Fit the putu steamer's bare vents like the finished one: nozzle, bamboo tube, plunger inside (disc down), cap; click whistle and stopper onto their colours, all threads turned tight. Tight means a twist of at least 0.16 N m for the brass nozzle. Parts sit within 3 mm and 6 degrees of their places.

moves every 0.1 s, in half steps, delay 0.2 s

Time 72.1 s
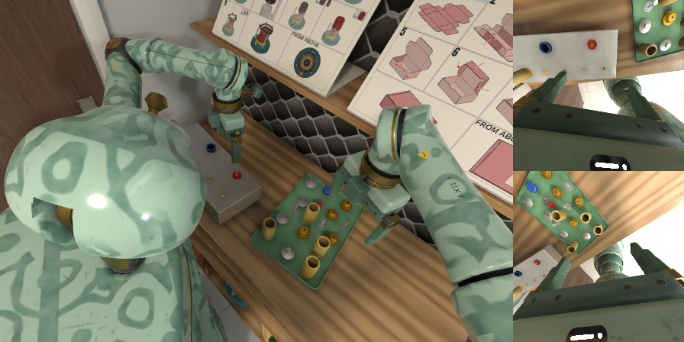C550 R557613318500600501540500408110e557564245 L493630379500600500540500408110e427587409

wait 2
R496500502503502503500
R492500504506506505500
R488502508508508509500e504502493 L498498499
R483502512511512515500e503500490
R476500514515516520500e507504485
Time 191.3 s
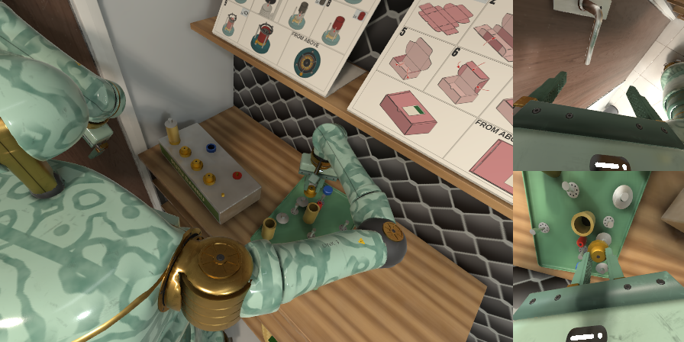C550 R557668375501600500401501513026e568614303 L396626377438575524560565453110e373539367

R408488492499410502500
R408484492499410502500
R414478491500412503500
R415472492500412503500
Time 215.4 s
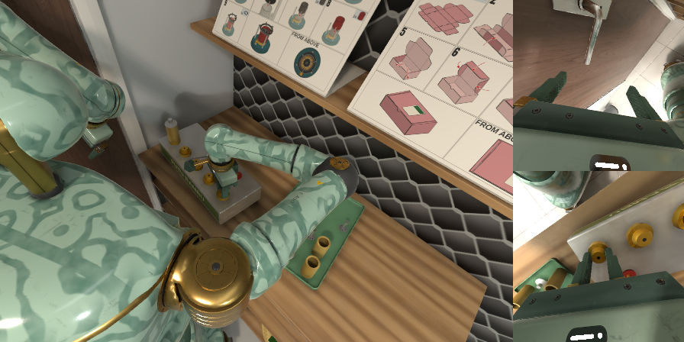C550 R488670370500600500472500596026e551605335 L396626377438575524560565453110e373539367

R501500498500608497500
R501500498498608499500
R503500497498608499500
R503500497498608499500
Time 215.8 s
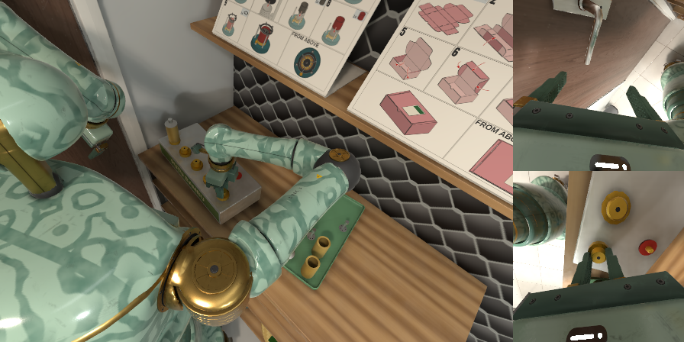C550 R488670370500600500541500591026e550600335 L396626377438575524560565453110e373539367

R503500497498608499500
R501500496498608499500
R501500496498606499500
R501500496498606499500
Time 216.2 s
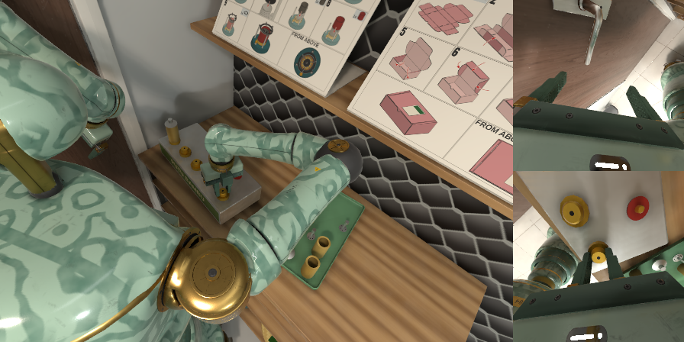C550 R488670370499600500597501525026e549593336 L396626377438575524560565453110e373539367

R501500496500606497500
R501500496500604497500
R501500496498588499500
R500500497498566499500
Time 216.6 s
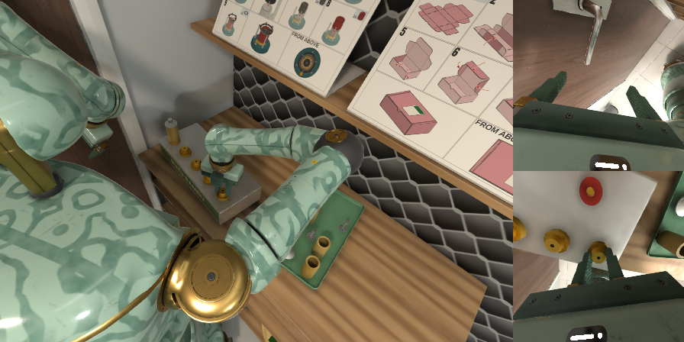C550 R488670370499600501590501457026e547588337 L396626377438575524560565453110e373539367

R500500497498536499500
hold
R500500497497504500500
hold
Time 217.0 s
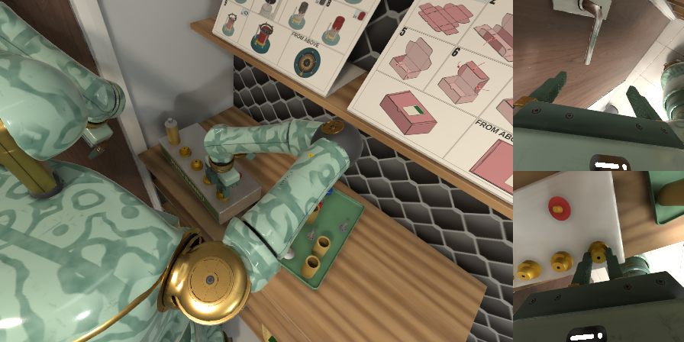C550 R488670370500600501559501420026e545585337 L396626377438575524560565453110e373539367

hold
R500500497498502499521
hold
hold
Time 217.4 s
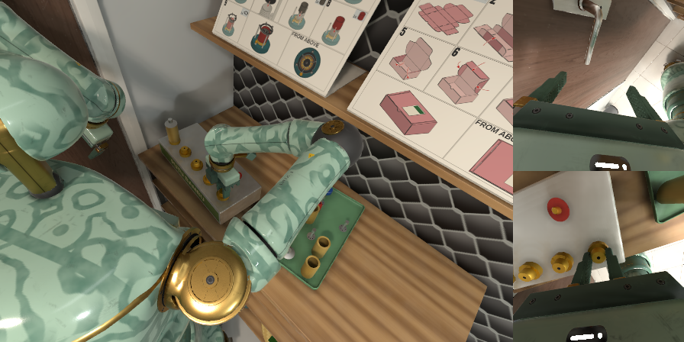C550 R488670370499600501559501419026e546585337 L396626377438575524560565453110e373539367

R500498500500500500500
R500494500
R501476498
R508458494e512478482
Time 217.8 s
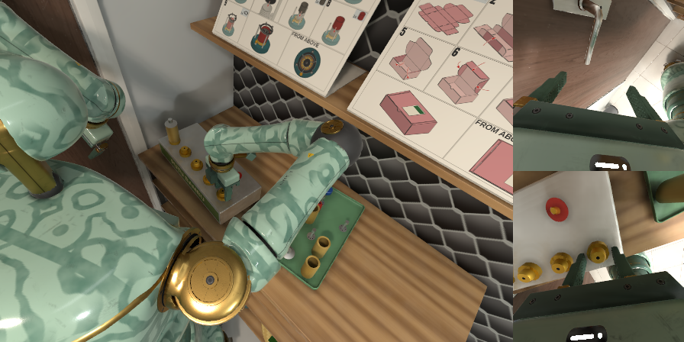C550 R488670370500600500558500419047e545585337 L396626377438575524560565453110e373539367

R528446482e531474463
R554448466500498500507
R573462456500488500500
R580482450498476499500
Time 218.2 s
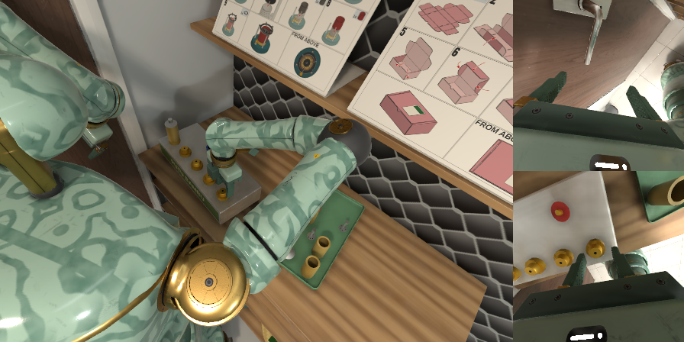C550 R491663368500600500558501419047e549580333 L396626377438575524560565453110e373540367

R583498447498466499500
R583508447500458500500
R583520447500464500500
R578532450498476499500
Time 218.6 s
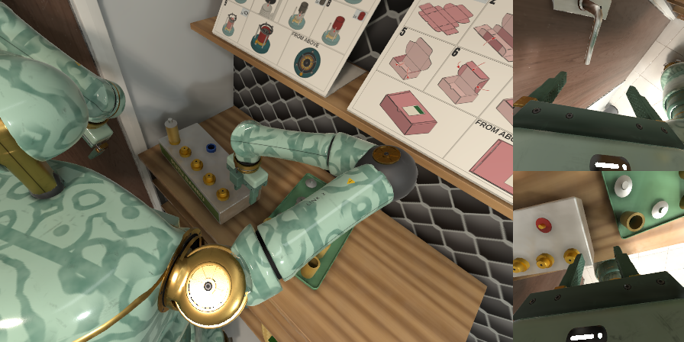C550 R508658358500600501570501429054e562581315 L396626377438575524560565453110e373540367

R557546462498488499500
R539552475
R519542487
R507528495498500499500
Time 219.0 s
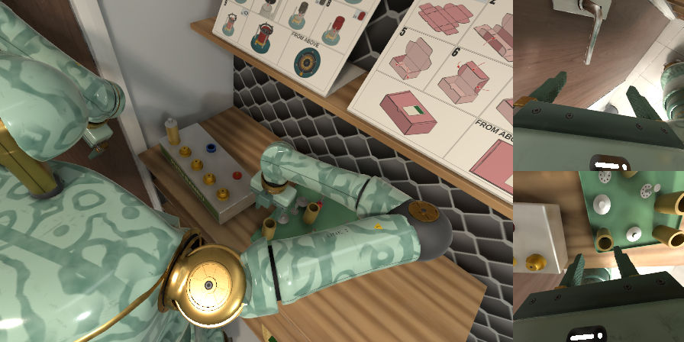C550 R523664348499600501583501444054e570590296 L396626377438575524560565453110e373540367

hold
R498502499
hold
hold
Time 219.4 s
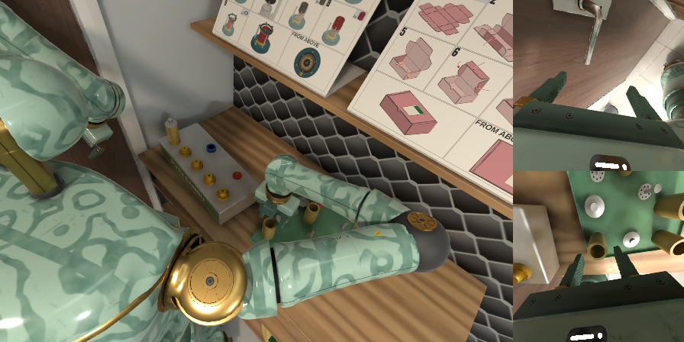C550 R526671347500600500583500444054e571594295 L396626377438575524560565453110e373540367

hold
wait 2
R497520500
R496540502
R496550502
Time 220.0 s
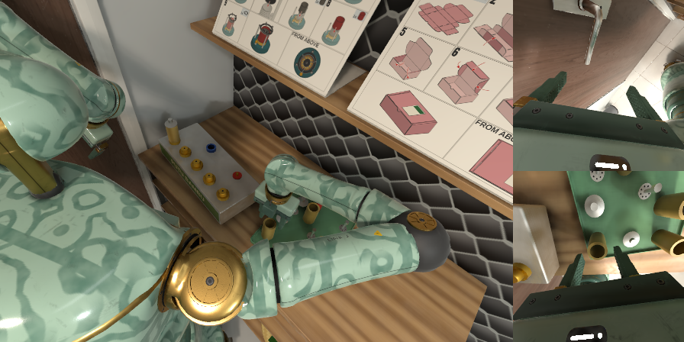C550 R526671347500600500583500444054e571594295 L396626377438575524560565453110e373540367

R497548500
R498538499
R501522498
R501510498
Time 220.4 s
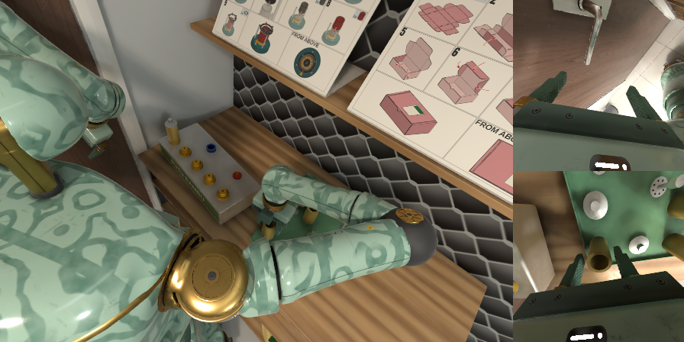C550 R525682347500600500583500444054e571598299 L396626377438575524560565453110e373540367

hold
hold
hold
R500498500500500500460
R500498500500500500460
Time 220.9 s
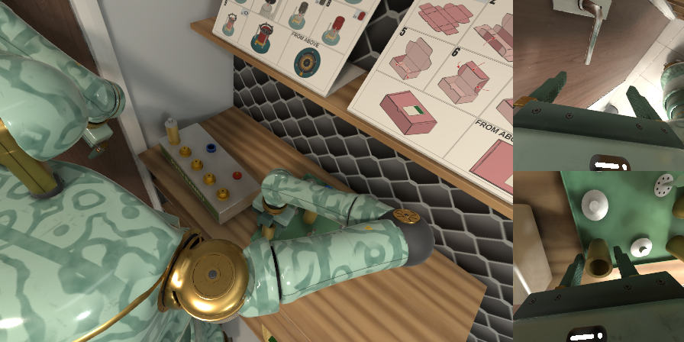C550 R525684347500600500583500444054e570599299 L396626377438575524560565453110e373540367

R500500500500500500461
hold
R498488499
R497466500
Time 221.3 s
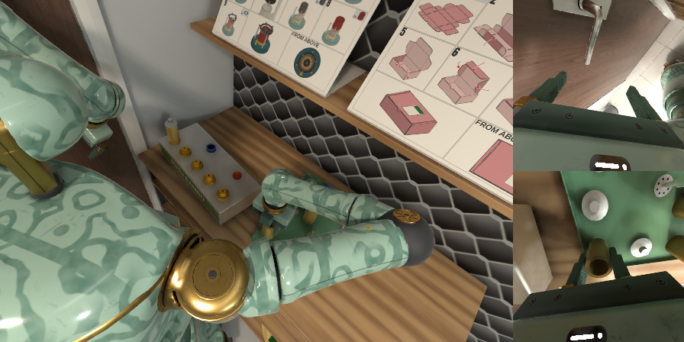C550 R525684347500600500583500444039e570599299 L396626377438575524560565453110e373540367

R489446514
R472432531
R455432548
R443438559500502500500
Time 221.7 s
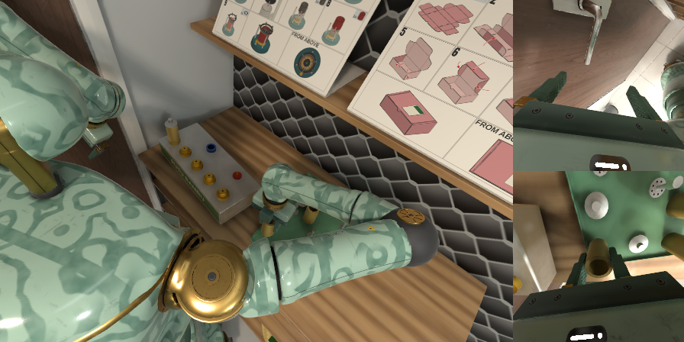C550 R524678348500600500583500444039e570597299 L396626377438575524560565453110e373540367

R438448566500504500500
R434454567500506500500
R432460566502506501500
R431462568502506501500
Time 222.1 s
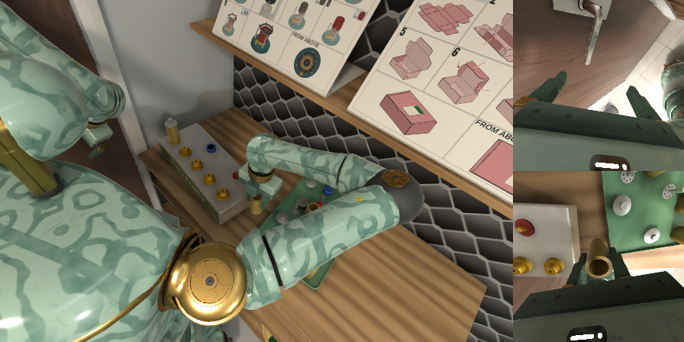C550 R513664360500600500582500443039e564587314 L396626377438575524560565453110e373539367

R431468568502506501500
R427470569503508500500
R426472568503508500500
R425476565500506500500
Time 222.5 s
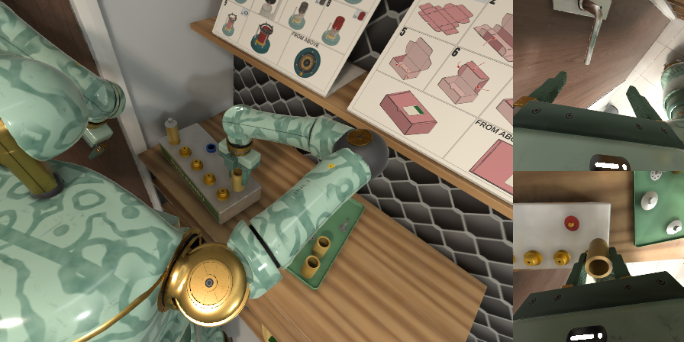C550 R496655377500600500579500438039e547580334 L396626377438575524560565453110e373539367

R422478566502506501500
R422480566503506500500
R422482566503506500500
R420484566502508501500
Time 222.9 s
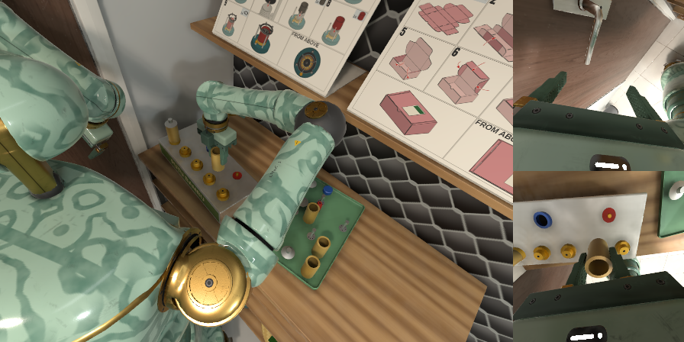C550 R481651389500600499576500435039e534578344 L396626377438575524560565453110e373539367

R420492566502506501500
R422504566503504500500
R432520558
R447538545
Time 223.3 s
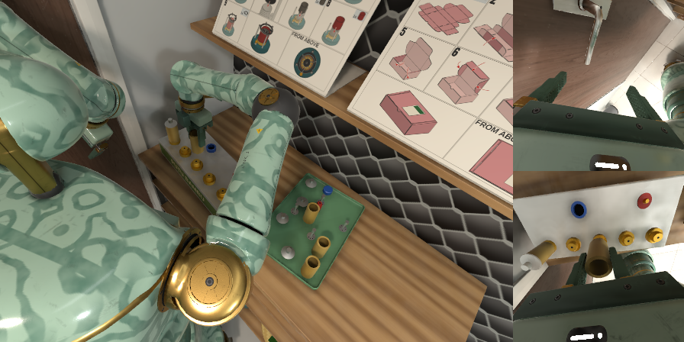C550 R464648403499600499572500431039e514580353 L396626377438575524560565453110e373539367

R467546527
R487538513e484540507
R502524504
R504510501
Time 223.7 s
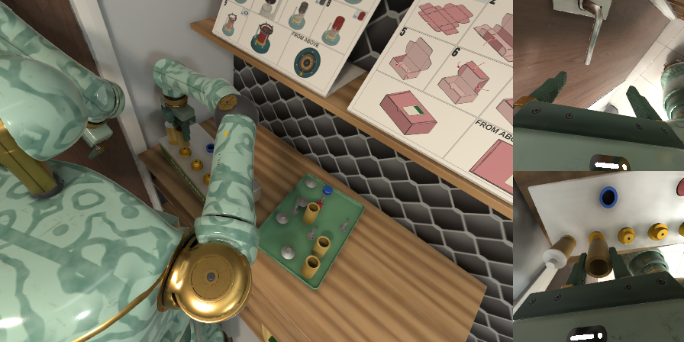C550 R452654413500600500572500430039e497589358 L396626377438575524560565453110e373540367

hold
hold
hold
hold
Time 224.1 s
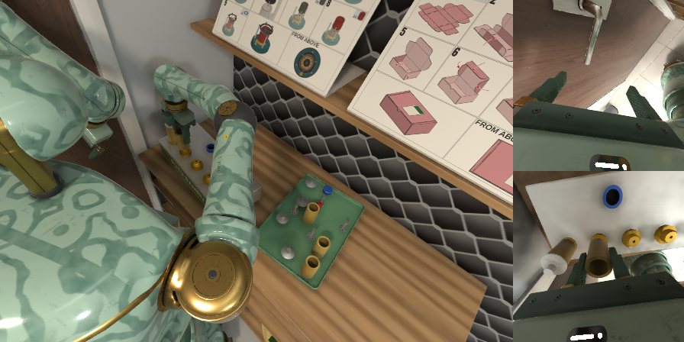C550 R452658414500600500572501430039e497592358 L396626377438575524560565453110e373539367

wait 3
R501500498
R501506498
R501512498
R500518497
R500518497
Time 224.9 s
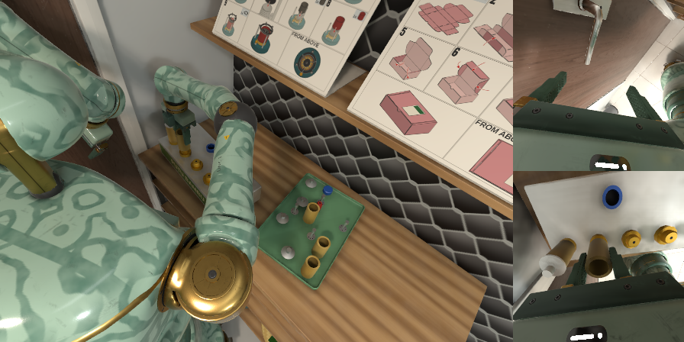C550 R452659414500600500572500430039e498592358 L396626377438575524560565453110e373539367

R500514500
R500510500
hold
hold
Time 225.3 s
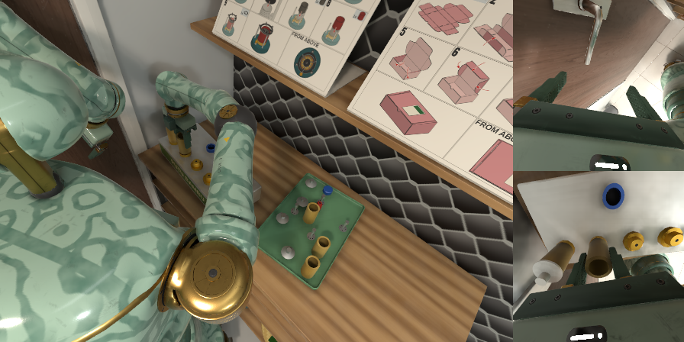C550 R452662414500600500572500430039e498595358 L396626377438575524560565453110e373539367

hold
R500500500500502500515
hold
hold
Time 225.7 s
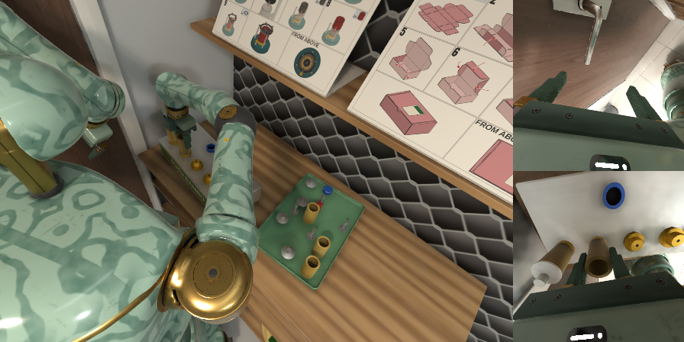C550 R452663414500600500572501430044e498595359 L396626377438575524560565453110e373539367

hold
R500486497
R501464498
R504438501
R513418503
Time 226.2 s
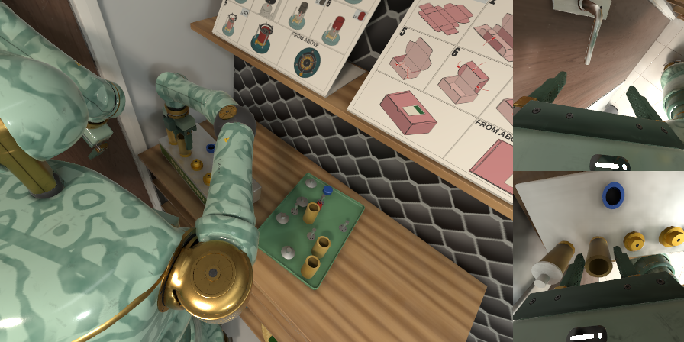C550 R452662414500600500571500430054e498595358 L396626377438575524560565453110e373539367

R537422497
R568450484500504500500
R589480470499510502500
R596504460497514500500
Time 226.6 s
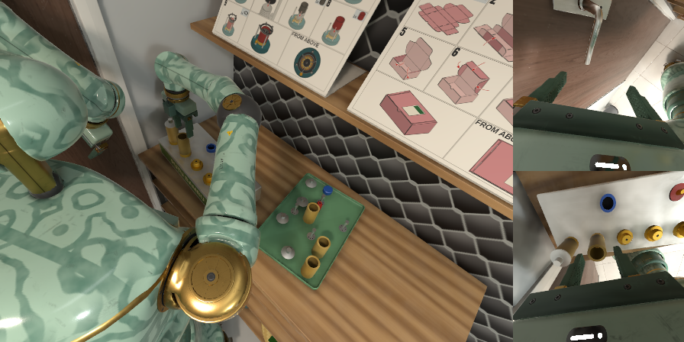C550 R456647414500600501571501430054e501586357 L396626377438575524560565453110e373539367

R595520454498516499500
R592528451498516499500
R590532450498516499500
R590534450500516500500e578498456
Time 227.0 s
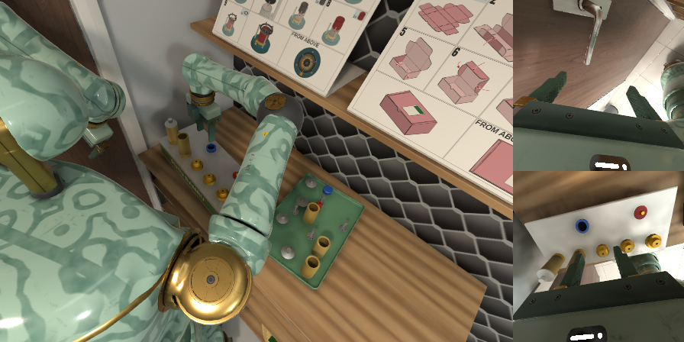C550 R475646406500600501565501424054e522582351 L396626377438575524560565453110e373540367

R590536450500516500500e576506452
R588536450497516500500e570510449
R588536450497516500500e567516447
R586536452498516499500
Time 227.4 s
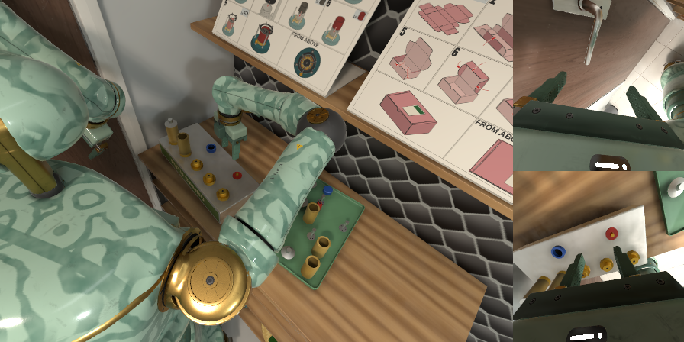C550 R495653396500600501555501417054e540582341 L396626377438575524560565453110e373539367

R588536450498516499500
R588532450500516500500
R589528449500516500500
R590522450500516500500
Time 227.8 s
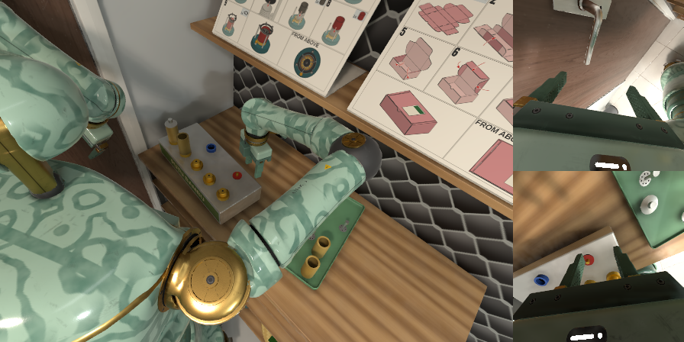C550 R514661386500600500544500410054e554586329 L396626377438575524560565453110e373540367

R594512453498516499500
R595502454498516499500
R594494453498512499500
R594492453498510499500
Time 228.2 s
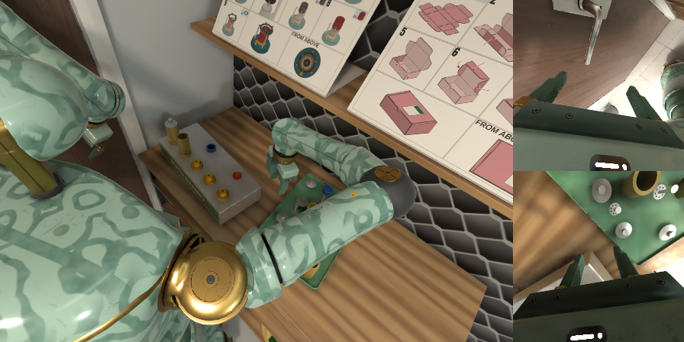C550 R536666374499600501532501405054e567591309 L396626377438575524560565453110e373540367

R586502459
R575520466
R552530475
R522526489
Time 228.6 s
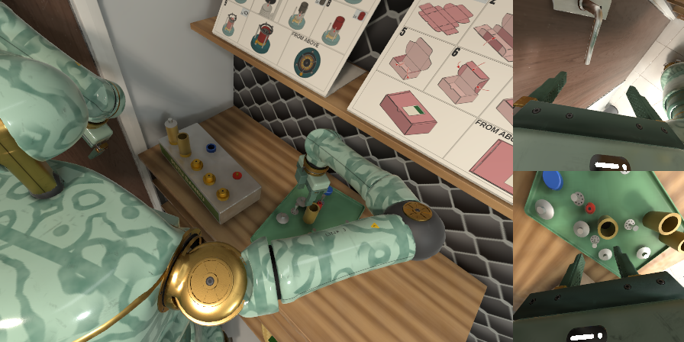C550 R554666365499600500526500404054e570593297 L396626377438575524560565453110e373539367

R504518498
R500508500
hold
hold
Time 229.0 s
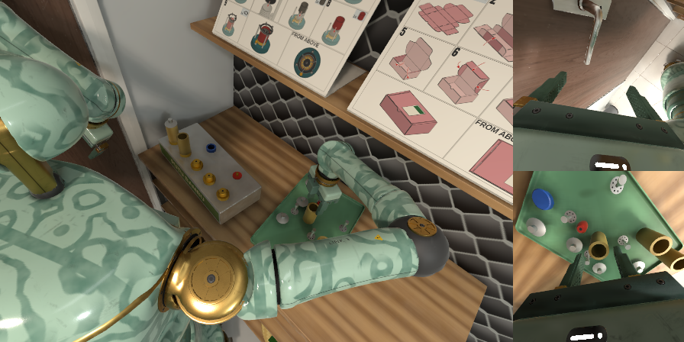C550 R560672362500600500526500404054e571596294 L396626377438575524560565453110e373539367

hold
hold
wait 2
R497516500
R497534500
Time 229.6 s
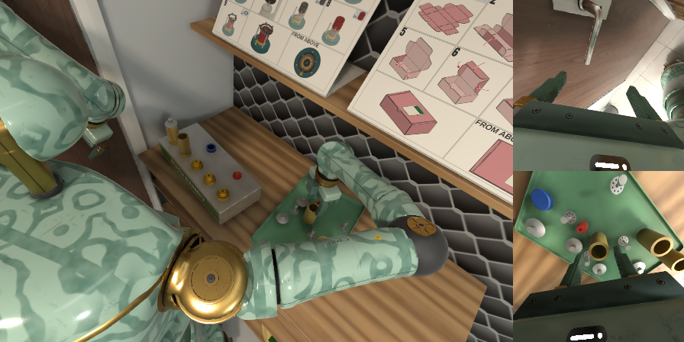C550 R560672362500600500526500404054e571596294 L396626377438575524560565453110e373539367

R498544499
R498542499
R498532499
R500518500
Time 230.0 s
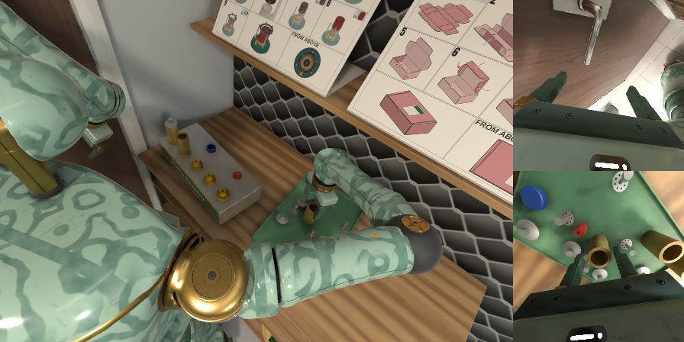C550 R560680362500600500526500404054e571599296 L396626377438575524560565453110e373539367

R500508500
hold
hold
hold
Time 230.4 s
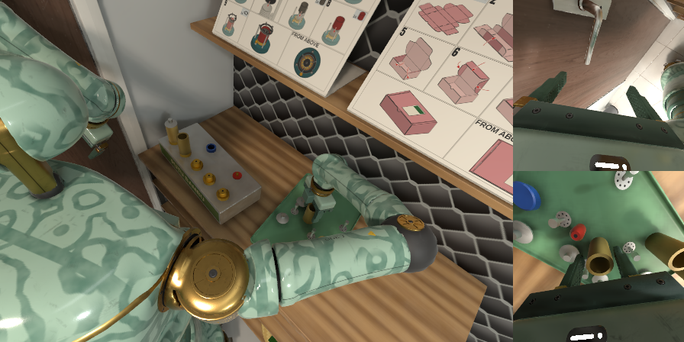C550 R560683362500600500526500404054e571600297 L396626377438575524560565453110e373539367

R500498497502502501460
R500498497502502501460
R500498500500500500460
R500500500500500500490
R498486499500500500490
R497464497500500500490
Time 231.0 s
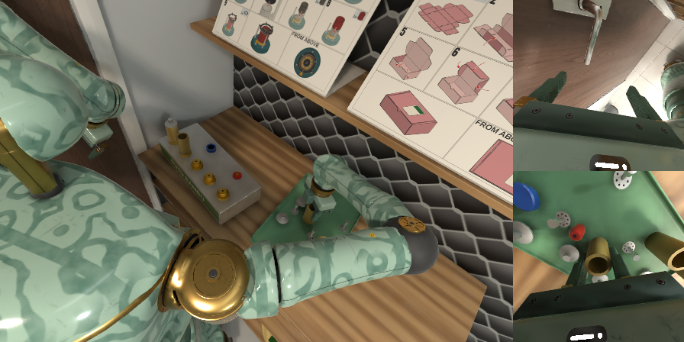C550 R560683362500600500526500403039e571600296 L396626377438575524560565453110e373539367

R482442493500498500500e501472486
R459428484500496500500
R435428485498492499500
R414438494498488499500
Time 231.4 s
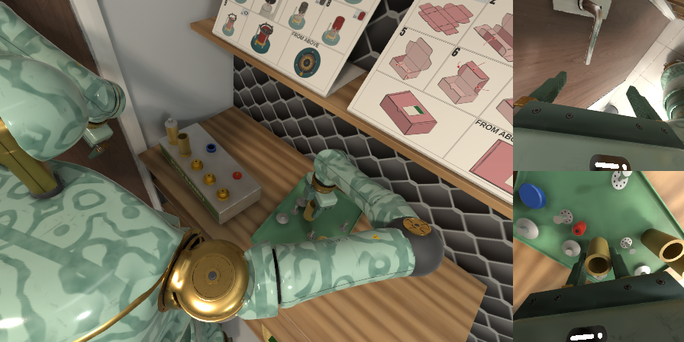C550 R558674361500600501527501404039e571596293 L396626377438575524560565453110e373539367

R404452509499488502500
R401462522499488502500
R400466534500486500500
R402470541500486500500
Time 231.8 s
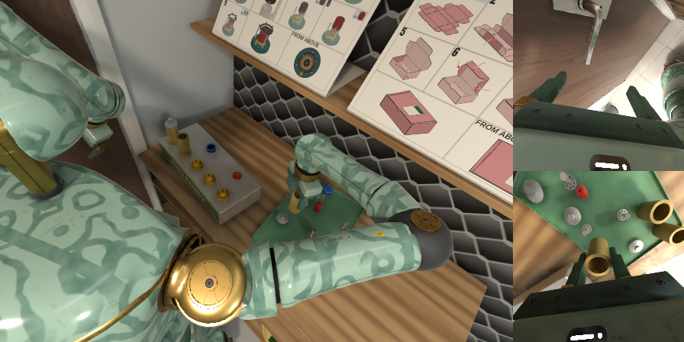C550 R542663361500600501533501406039e570591296 L396626377438575524560565453110e373539367

R402474543499488502500
R404476548500488503500
R407478550502488501500
R405478552502488501500
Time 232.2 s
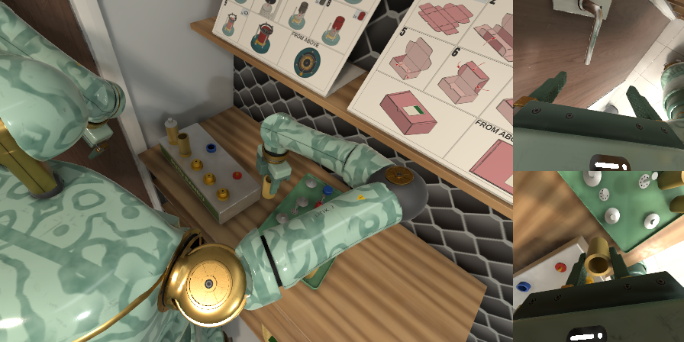C550 R521657369500600500542499409039e563584314 L396626377438575524560565453110e373539367

R407478550502486501500
R405478552502486501500
R407480550502488501500
R407482550502488501500
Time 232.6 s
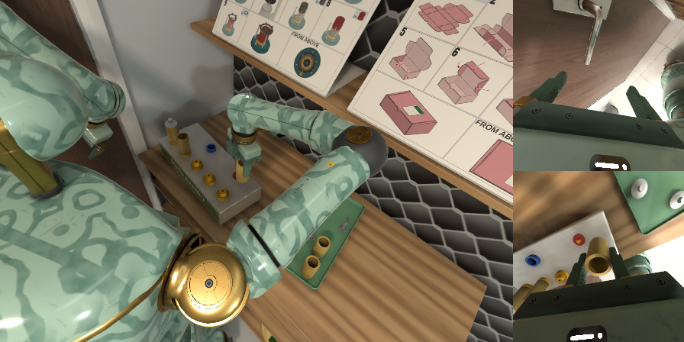C550 R500652380500600500551500414039e550580331 L396626377438575524560565453110e373539367

R405486552503488500500
R404494550501490498500
R412512544
R432534535502498501500
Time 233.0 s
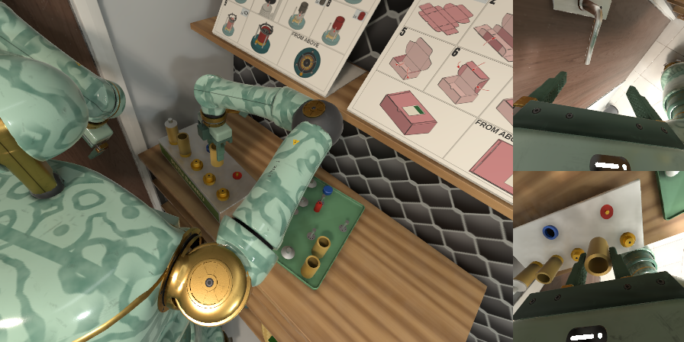C550 R480648391500600500558500419039e533578344 L396626377438575524560565453110e373539367

R457544524
R484538510
R499524502
hold
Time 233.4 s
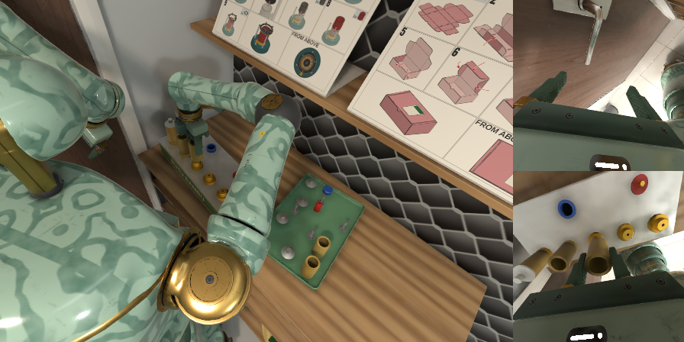C550 R464654399500600499560500420039e518583353 L396626377438575524560565453110e373539367

hold
R500500500
hold
hold
hold
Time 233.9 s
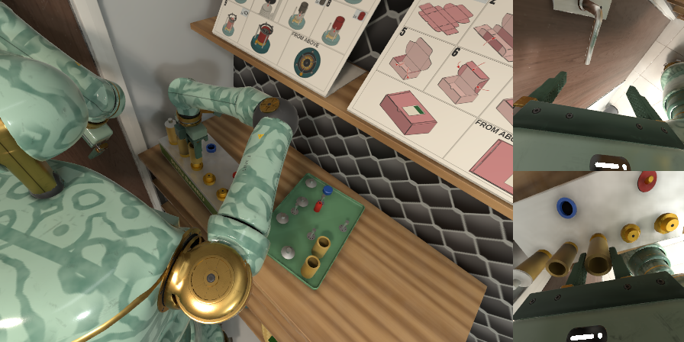C550 R464657399500600500560500420039e518585353 L396626377438575524560565453110e373539367

hold
R498498499
R497500497
R497510497
R500520497
R501522498
R501518498
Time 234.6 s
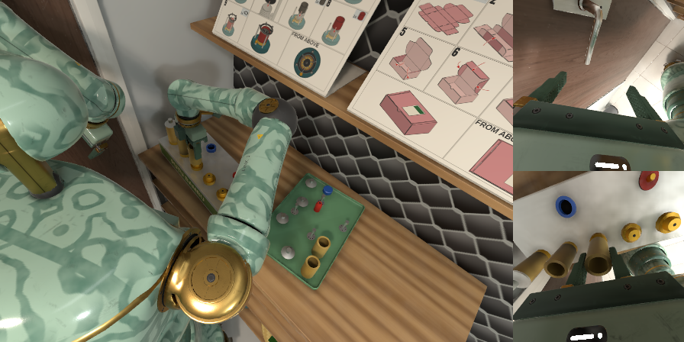C550 R463660399500600500560500420039e517587354 L396626377438575524560565453110e373540367

R498510499
hold
hold
hold
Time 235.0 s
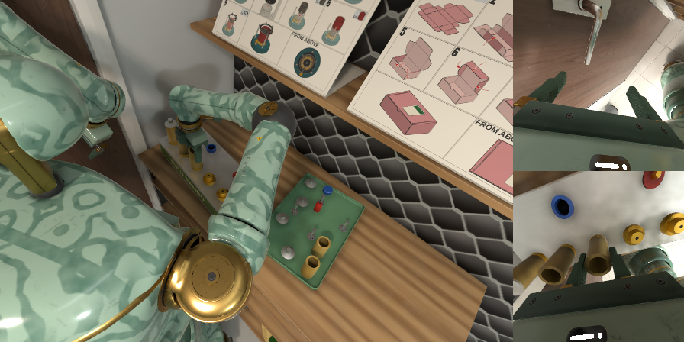C550 R463662399500600500560500420039e517588354 L396626377438575524560565453110e373540367

R501500498500500500515
hold
R500498500
R500498500
R500486500
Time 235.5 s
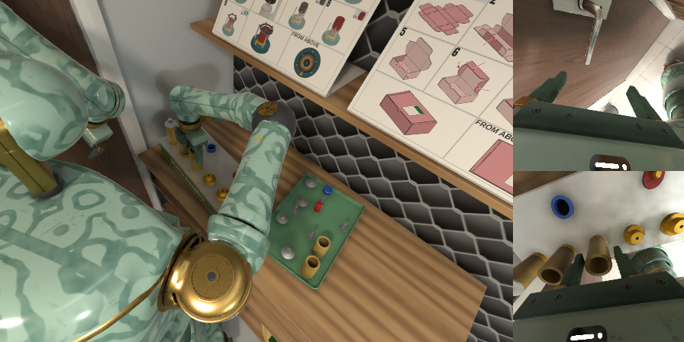C550 R464662399500600500560500420054e517588354 L396626377438575524560565453110e373539367

R500466500
R504438498
R511416493
R531418484
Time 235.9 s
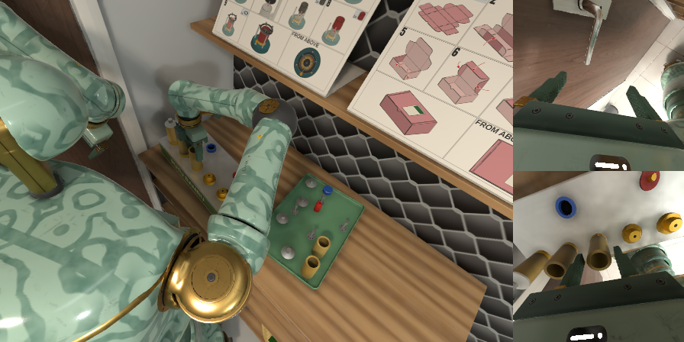C550 R464657399500600500560500420054e517586354 L396626377438575524560565453110e373540367

R562440468500498500500
R584468455500496500500
R592490449500494500500
R590506445497492500500
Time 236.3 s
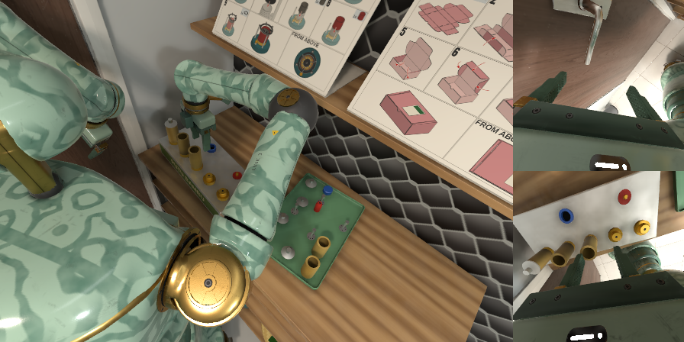C550 R473642394500600501561501421054e525576348 L396626377438575524560565453110e373540367

R590512442497492500500
R590516442498492499500
R589518439498492499500
R588518438498492499500
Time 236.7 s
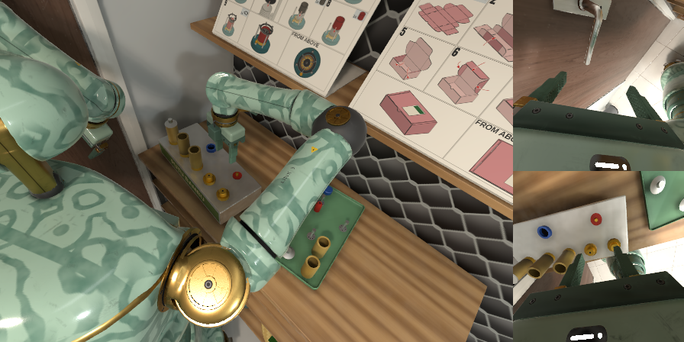C550 R492643383499600501565501424054e543576336 L396626377438575524560565453110e373540367

R588520438498492499500
R588520438498492499500
R586522436497494500500
R586522436497494500500
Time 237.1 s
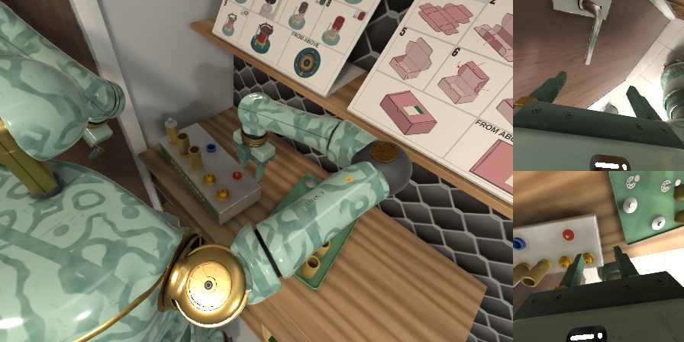C550 R511647370500600501570501428054e559580320 L396626377438575524560565453110e373540367

R586522436498492499500
R585522438498492499500
R585522438498492499500
R588522438498492499500
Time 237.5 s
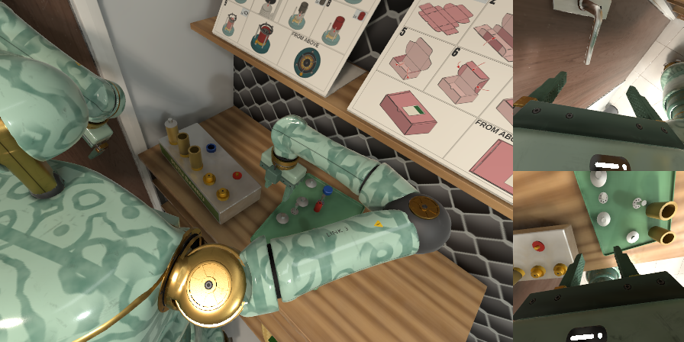C550 R532652355499600501574501433054e571589294 L396626377438575524560565453110e373540367

R587524439498492499500
R585528441500494500500
R582536441500496500500
R573544446
